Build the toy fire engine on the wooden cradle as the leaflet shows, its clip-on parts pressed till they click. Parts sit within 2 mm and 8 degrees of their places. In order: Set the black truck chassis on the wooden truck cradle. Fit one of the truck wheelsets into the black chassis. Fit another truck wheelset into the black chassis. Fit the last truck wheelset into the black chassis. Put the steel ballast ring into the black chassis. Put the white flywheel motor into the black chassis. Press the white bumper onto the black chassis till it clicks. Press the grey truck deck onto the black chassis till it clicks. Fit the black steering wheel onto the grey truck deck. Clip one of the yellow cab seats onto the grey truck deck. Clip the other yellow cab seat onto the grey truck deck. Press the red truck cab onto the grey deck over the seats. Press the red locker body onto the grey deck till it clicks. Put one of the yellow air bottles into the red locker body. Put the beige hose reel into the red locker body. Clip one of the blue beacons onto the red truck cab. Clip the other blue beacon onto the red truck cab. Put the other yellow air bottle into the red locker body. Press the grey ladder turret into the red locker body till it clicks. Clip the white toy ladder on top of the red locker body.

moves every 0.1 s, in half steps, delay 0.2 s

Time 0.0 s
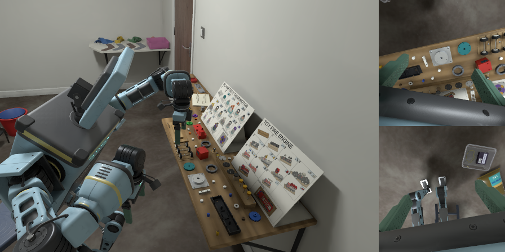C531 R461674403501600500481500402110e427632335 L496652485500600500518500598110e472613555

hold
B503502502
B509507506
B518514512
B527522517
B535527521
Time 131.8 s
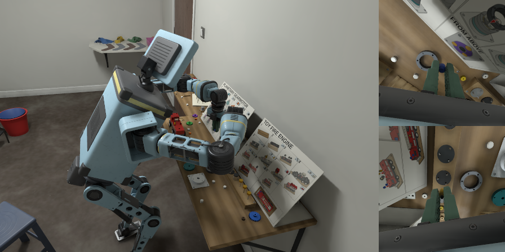C531 R556690518500600500419500441009e538642447 L541693572501600500577500437012e487645631

R501500498 B495511536
B497508525
B499505514
hold
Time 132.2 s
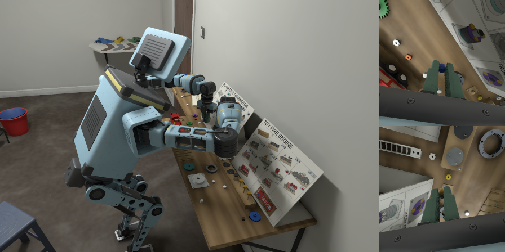C531 R552690540500600500428500431009e542642464 L529693592501600500585500447012e470645642

hold
hold
hold
hold
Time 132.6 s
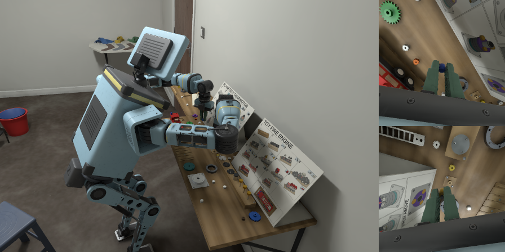C531 R552690542500600500429500430009e543642466 L528693594500600501586500448012e470645642

hold
hold
L472496514
L444492528
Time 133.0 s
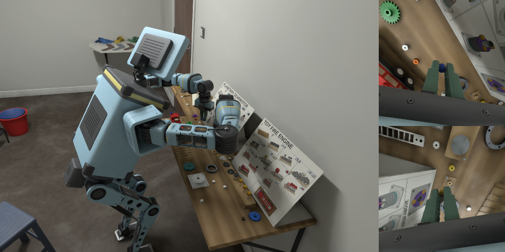C531 R551690542500600500429500430009e543642466 L528693594501600501586500448012e469645642

L424488541
L415486546
L410486546e434492567
L408486547
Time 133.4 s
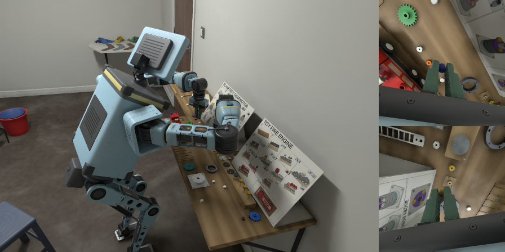C531 R551690542500600500429500430009e543642466 L515691601502600501586499448012e459645656

L410488546
L416492544
L430500537
L447508527
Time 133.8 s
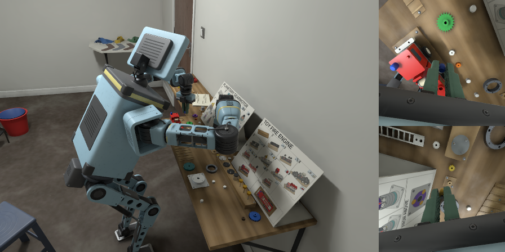C531 R551690542500600500429500430009e543642466 L496688611502600501586499448012e443644669

L472508514
L491502505
L500500500
hold
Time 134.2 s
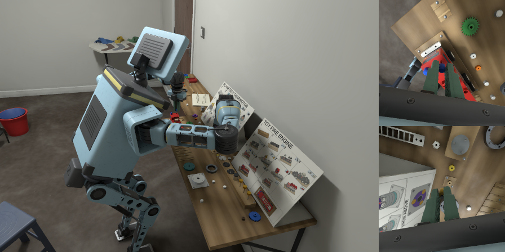C531 R551690542500600500429500430009e543642466 L486689616501600501586500449012e436646672

hold
L500506500
L500512500
L500514500
L500512500
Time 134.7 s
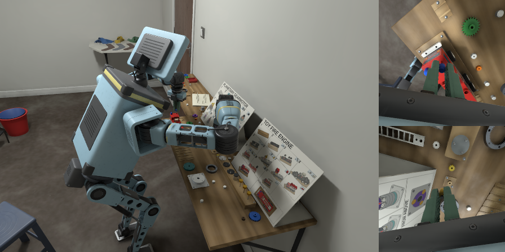C531 R551690542500600500429500430009e543642466 L486690616501600501586500449012e436646672

L500512500
L500514500
L500514500
L500514500
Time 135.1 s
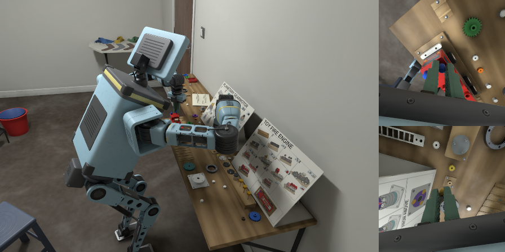C531 R551690542500600500429500430009e543642466 L486693616501600501586500449012e436648673

L500514500
L500518500
L500518500
hold
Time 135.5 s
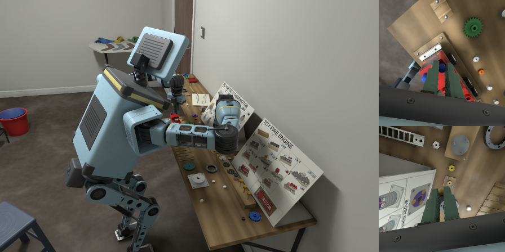C531 R551690542500600500429501430009e543642466 L486694615501600501586499449012e436649673

hold
L500508500e500496500
L500502500500500500510
L500500500500500500509
hold
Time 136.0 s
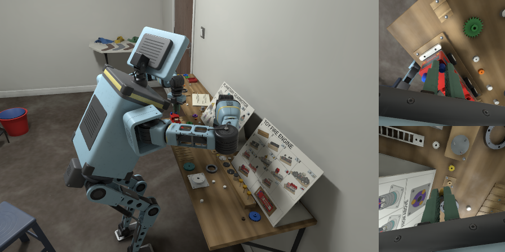C531 R551690542500600500429500430009e543642466 L486694615501600501586500448021e436648673

hold
R497500503 L500494500
R477498518 L500470500
R456496538 L506450507500498500500
R437494551 L532468538500488500500
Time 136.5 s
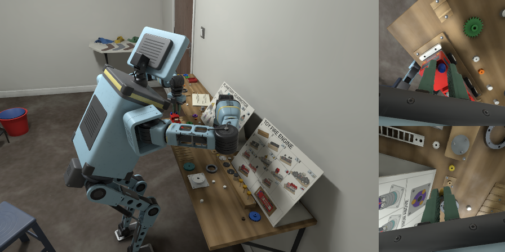C531 R551690543500600500429500430009e543642467 L486693615501600501586500448021e436647673

R423494563 L559502571499474502500
R415494570e510486578 L574520591499462502500e500506500
R412494573e505482589 L580522597500458500515e503504499
R409492574 L581520600501454498500e514506493
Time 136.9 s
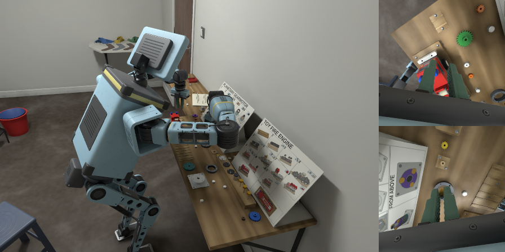C531 R536689555500600500429500430009e545640481 L495689626500600500592500461021e436646673

R409492574 L582522598501452498500e525508487
R409492574500500500500 L584524599501452498500e535506480
R409494574 L582524598503454499500
R418496569 L576522591503458499500
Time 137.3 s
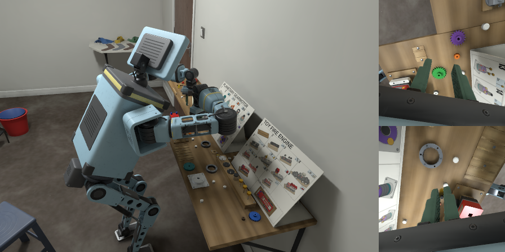C531 R516687572500600500429500430009e544637504 L512693648500600500600500495036e441647670

R430502557 L566524579501466498500
R446508544 L554526562501474498500
R460516533 L539528547503480499500
R478512515 L522518525
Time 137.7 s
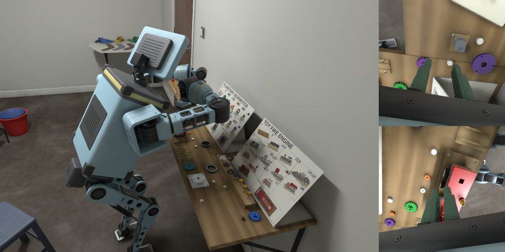C531 R498687586500600500429500430009e538636522 L528698667499600499597501524036e453649661

R494504504
hold
hold
R502508501 L500518500
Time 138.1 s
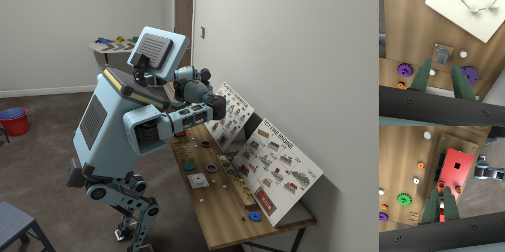C531 R494689589500600500429500430009e537637525 L532701671499600500596501530036e456650658

R502516501 L500534500
R501520498 L500544500
R501520498 L500542500
R500518500 L500534500
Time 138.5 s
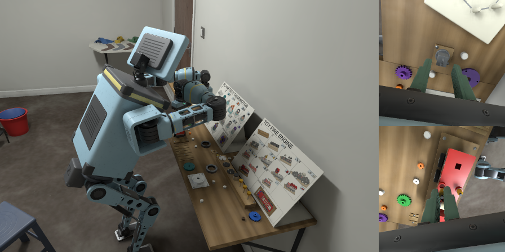C531 R495691589500600500429500430009e537638525 L531706671499600500596500530036e456653658

R500516500 L502522501501500498464
R500514500 L500512500
R500512500
hold
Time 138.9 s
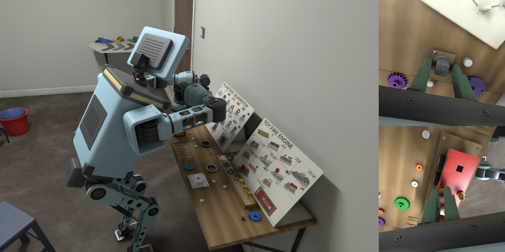C531 R495695589500600500429500430009e538640525 L532713671500600501596500529023e456656658

hold
R500502500
hold
hold
R500502500500500500510
R500502500500500500509
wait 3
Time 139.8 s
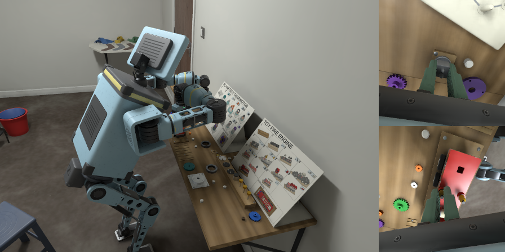C531 R495696589500600500429500430009e538641525 L531713671500600501596500530018e456656658

hold
R500484500 L500484500
R500456500 L501456498e503472503
R518452484499494497500e503466482 L493438480e493466512
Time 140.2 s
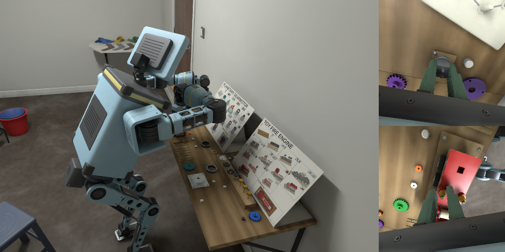C531 R495696589500600500429500430018e538640525 L531713671500600501596500529018e456655659

R549472456496482494500 L477440447e474472526
R576492435494472493500 L464452417e462480532
R589506425492464492500 L455464396499502502500e472488525
R591510424491460490516 L452472388e478494517
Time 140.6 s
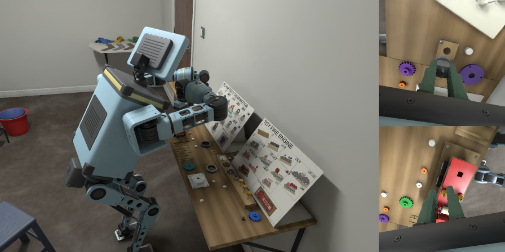C531 R502688583503600498436501424018e541636515 L528701663501600501596499530018e451649663

R591512424492458488500 L451476385e487494510
R591512424495456487500 L451476385e500490500
R594512423495456487500 L450480383e509492493
R595510425496456485500 L452476384499502502500e516490487
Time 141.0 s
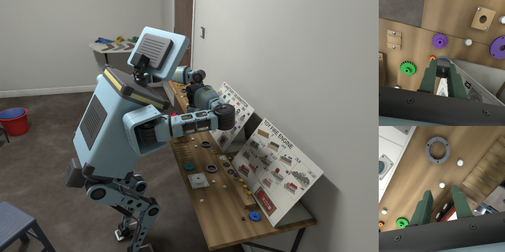C531 R522691566512599496462501408034e545637494 L518694639501600502596499529018e447647666

R592514427497456486500 L449478385e523488482
R592512427499456487500 L451476385
R590512428499458487500 L452478384
R586514430499462487500 L452480384499502502500
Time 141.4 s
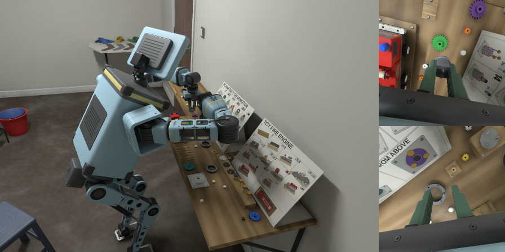C531 R541693551523597499491501400034e545639476 L509690617501600502596499528018e450645664

R576512439500468489500 L452480384
R563516451501474492500 L453492391e550486443
R549520462501480492500 L459512404502500501500e544490449
R533518475501486494500 L470524433
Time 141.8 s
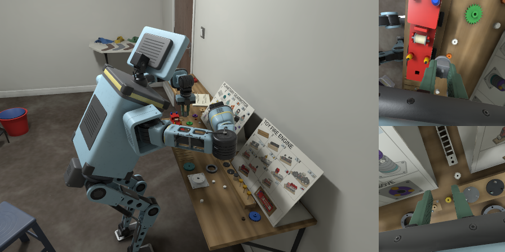C531 R561696535531595507521501402034e538644452 L497685589501600502596499527018e462641652

L487526468
L498522495
hold
R500500500
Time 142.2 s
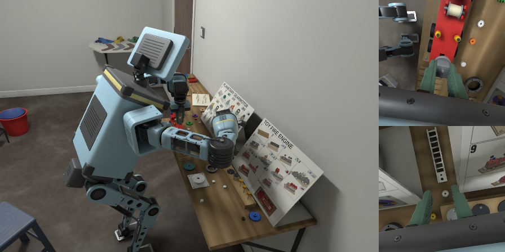C531 R567699530533594511530500404034e536645448 L492689577500600503596499527018e466643647

hold
hold
R504512502 L500508500
R507524503 L500516500
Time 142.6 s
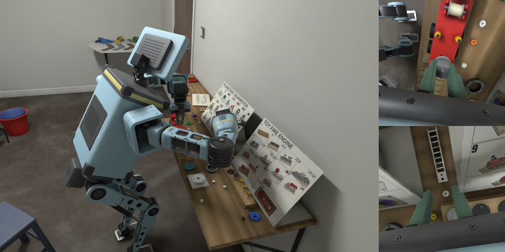C531 R567699530534594510530500404034e536645448 L493690577500600502596499527018e466643647

R513536506499500502500 L500522500
R517544505e506510511 L500524500
R517550505e506510511 L500522500
R515546504e505512509 L500516500
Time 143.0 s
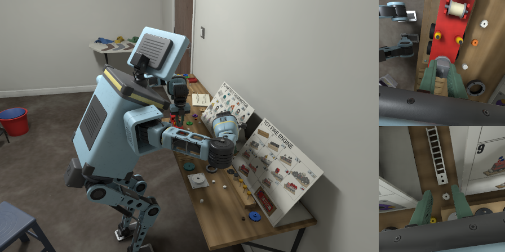C531 R569705531533594510529500404034e537648450 L493694577500600502596499527018e466645647

R511534505 L502514501
R508524501 L502514501
R506514502 L500514500
R504506502 L500520500
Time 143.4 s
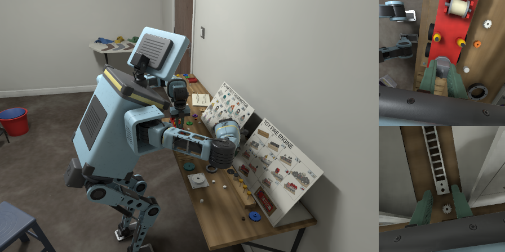C531 R572714532533594510529500404034e538650452 L493697577500600502596499527018e466647647

R502502501
R502502501502500501479 L500518500499500502500
hold
R502500501500500500500
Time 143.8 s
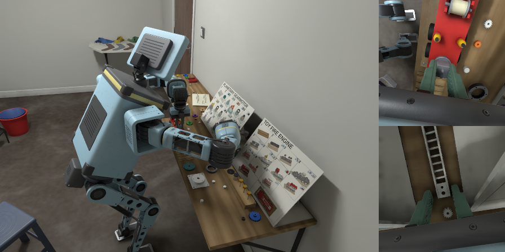C531 R572715532533594510529500404034e538650452 L493697577501600502596499527018e466648647

hold
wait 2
L500510500
L500502500500500500510
L500502500500500500509
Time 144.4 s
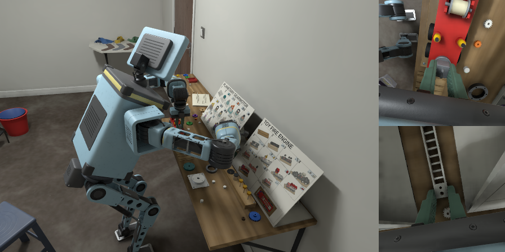C531 R572715532533594510529500404021e538650452 L493697577501600502596499527018e466648648

hold
hold
R500498500 L500494500
R498480499 L500466500
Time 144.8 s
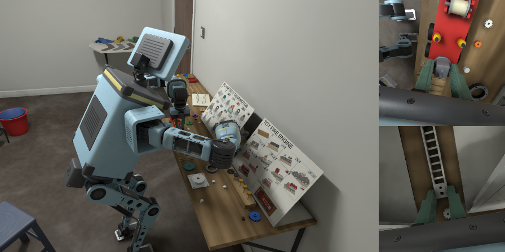C531 R573715532533594510529500404021e538650452 L493697577501600502596499527027e466648648

R494460498 L498438506
R488444497 L491444537
R480436496 L484466574
R460430492 L478480597e432492571
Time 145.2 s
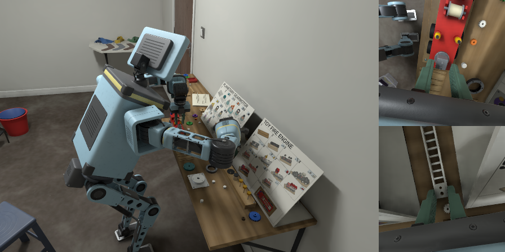C531 R571708532533594511529501404021e537648451 L492688580501600502596499527027e464643650

R441432486 L475486605499500502540e420494575
R426440479 L474488606501500503540
R415452479 L474490606502500501540
R408460491 L477490605500500500528
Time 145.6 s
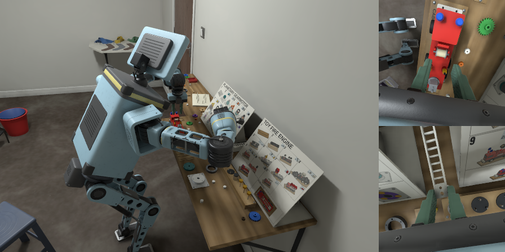C531 R559693529533594511530501404021e534643446 L486684603500600502596500527049e447642666

R407466510e506474516 L477490605
R417474541499496502500 L477494595
R430482566499488502500 L480498583e431500525
R442488580499468502500 L487504566
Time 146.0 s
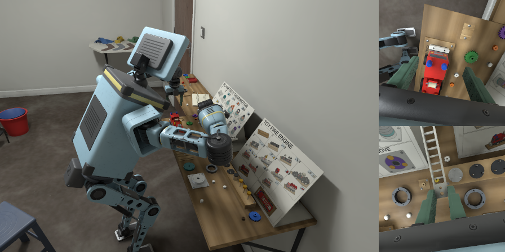C531 R540685531533594511531501405021e535638449 L480682625500600501596500527077e427644676

R449492578500448500500 L490510548
R452494571500440500500 L493510525
R451494564500438500500
R449494559502438501500e510494543
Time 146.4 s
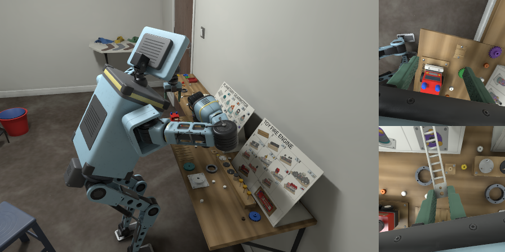C531 R528683548528594521561500420021e542635465 L478684636500600502596500527077e418645679

R446496555502440501500e509492539
R444498550500440500500
R443498547500440500500
R439500546502438501500
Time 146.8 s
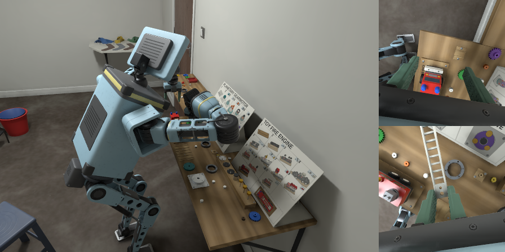C531 R516682560515594531590500456021e544634475 L478684636500600502596500527077e418645679

R436504542502440501500
R437506540500442500500e505504554
R439510541500446500500e502506562
R447516536500456500500e502512555
